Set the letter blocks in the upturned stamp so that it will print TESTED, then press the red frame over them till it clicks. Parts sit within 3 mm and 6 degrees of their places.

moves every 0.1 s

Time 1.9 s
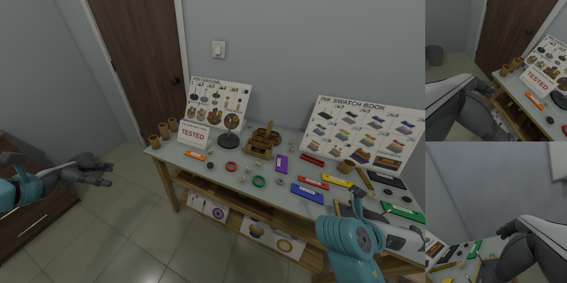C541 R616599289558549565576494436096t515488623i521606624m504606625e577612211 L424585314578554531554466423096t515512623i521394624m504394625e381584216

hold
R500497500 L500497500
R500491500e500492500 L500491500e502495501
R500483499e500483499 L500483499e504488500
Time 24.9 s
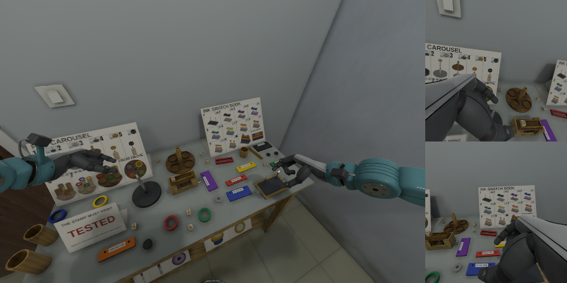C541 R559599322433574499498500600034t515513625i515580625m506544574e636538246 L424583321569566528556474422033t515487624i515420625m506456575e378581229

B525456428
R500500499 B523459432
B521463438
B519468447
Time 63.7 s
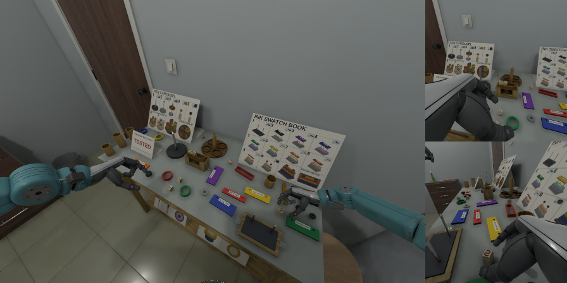C541 R580653319439571465450500587027t516518625i515575625m506544574e620579259 L441599320567575502502500400034t515487624i515420625m506456574e367550237

R492511499t500504500i500496500
R497507500t500504500i500496500
Rt500505500i500496500
R500500500t500505500i500496500
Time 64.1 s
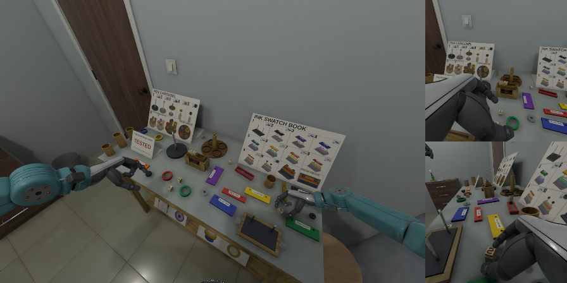C541 R577656318439571465450500587019t516523625i515570625m507544574e618581259 L441599320567575502502500400034t515487624i515420625m506456574e367550237

Rt500505500i500496500
Rt500505500i500496500
Rt499505500i500496500
Rt499505500i500496500
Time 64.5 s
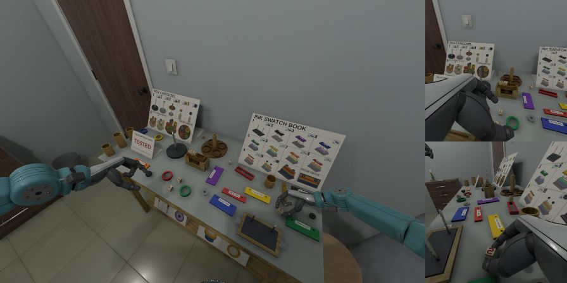C541 R577656318439571465450500587011t516529625i515566625m507544574e618581259 L441599320567575502502500400034t515487624i515420625m506456574e367550237

Rt499505500i500496500
Rt500502499i500499500
Rt501506498i501495498m500500499
Rt501511497i501490497m500500497
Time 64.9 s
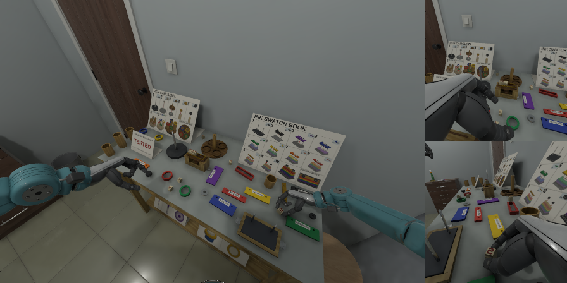C541 R577656318439571465450500587008t515531624i515564625m507544574e618581259 L441599320567575502502500400034t515487624i515420625m506456574e367550237

R500496500t501513496i502487496
R500487500m500500497
R500477501m500500497
R500470501501501500500m500500497
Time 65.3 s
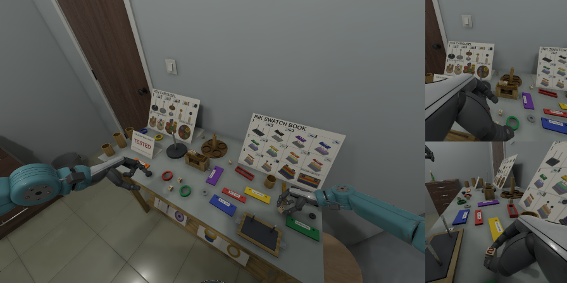C541 R577653318439571465450500587007t515532624i516564625m507544571e621578258 L441599320567575502502500400034t515487624i515420625m506456574e367550237

R501463504501503501500m500500497
R502456507501505501500
R502450511501506501500m500500497
R502447513501506501500
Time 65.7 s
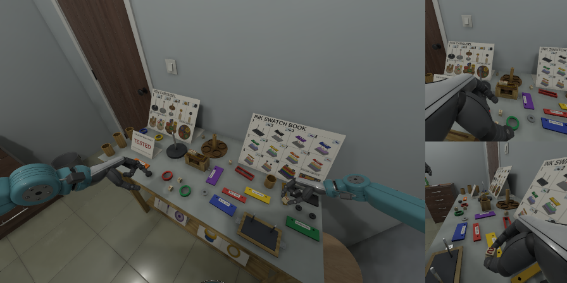C541 R578633322436571470456499590007t515532624i516564625m507544567e628568253 L441599320567574502502500400034t515487624i515420625m506456574e367550237

R502445515502507501500m500500497e513469494
R502445516502507501500
R503445516502507501500m500501498
R503445516501507502500
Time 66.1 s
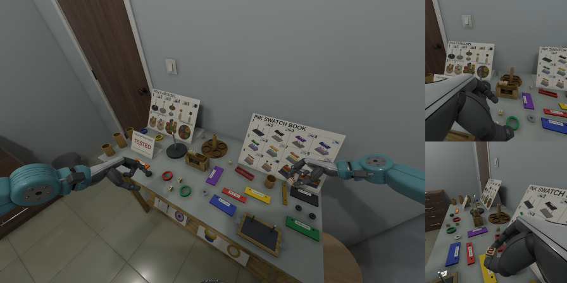C541 R579610328433571478465496594007t515532624i516564625m507544564e633556250 L441599320567575502502500400034t515487624i515420625m506456574e367550237

R504445516501507501500
R504445516502507501500
R512449513502507501500
R524457508502507501500
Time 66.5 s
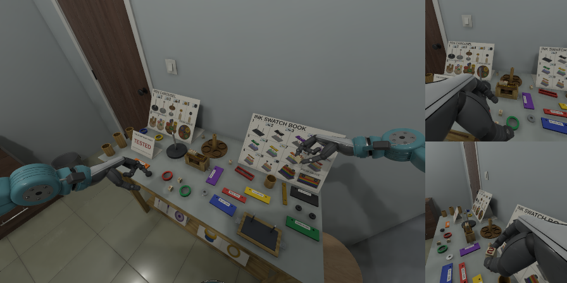C541 R581587335431571487475493597007t515532624i516564625m507545563e635549248 L441599320567575502502500400034t515487624i515420625m506456574e367550237

R533478497502507501500
R534507484502507501500
R527532474502507501500
R517544471502507500500
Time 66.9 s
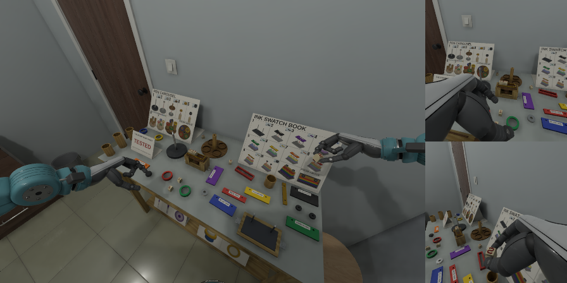C541 R594587330429570496485490598007t515532624i516564625m507545563e637542239 L441599320567574502502500400034t515487624i515420625m506456574e367550237

R509540475501506500500
R504526484
R502515491500502500500
R502511493
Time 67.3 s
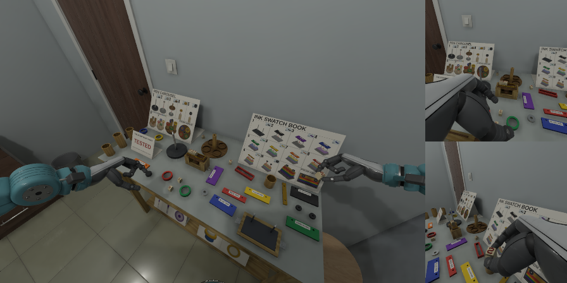C541 R597600323429570502492489599007t515532624i516564625m507545563e637539234 L441599320567575502502500400034t515487624i515420625m506456574e367550237

R501510493500501500500
R501511493501502500500
R501511493
R501511493501502500500
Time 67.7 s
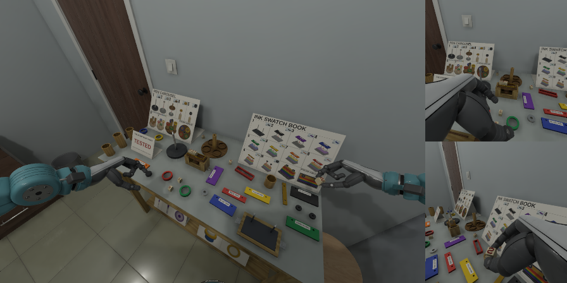C541 R597603320429570503494489599007t515532624i516564625m507545563e637542231 L441599320567575502502500400034t515487624i515420625m506456574e367550237

R501512493
R501516491500502500500
R503524486500503500500
R502524485501503500500
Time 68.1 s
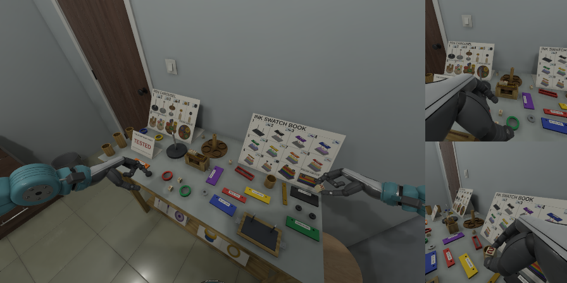C541 R598611316429570506497488599007t515532624i516564625m507545563e637546227 L441599320567575502502500400034t515487624i515420625m506456574e367550237

R500514491
hold
hold
hold
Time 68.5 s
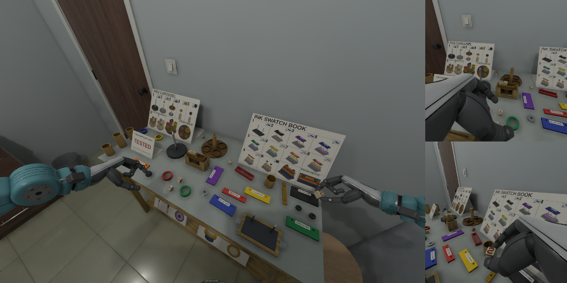C541 R598614314429570508498487599007t515532624i516564625m507545563e637549225 L441599320567575502502500400034t515487624i515420625m506456574e367550237

hold
B502503500
B505508500
B508514500
B512520500
